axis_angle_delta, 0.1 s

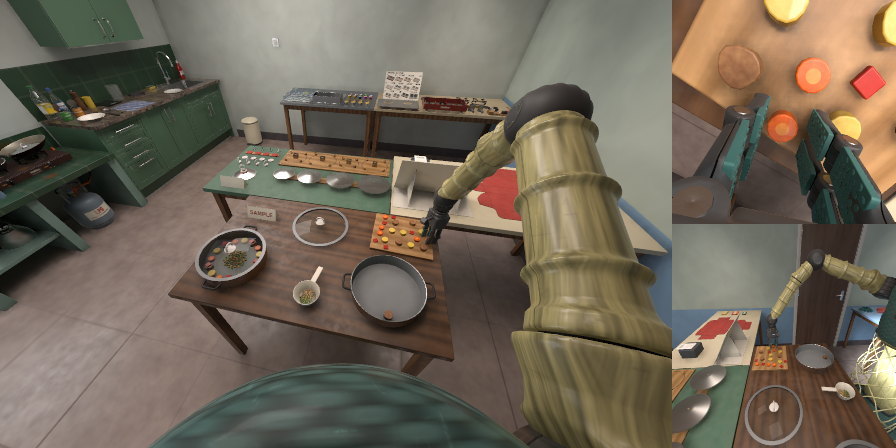R 817 -465 42, -1 0 -100, 100 5 -1, 37. Camera 134 -5 801, 72 -3 -69, -4 -100 0

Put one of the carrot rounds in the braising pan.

position: -0.1 0.1 -0.3; rotation: -0.13 -0.99 0.04 0.1
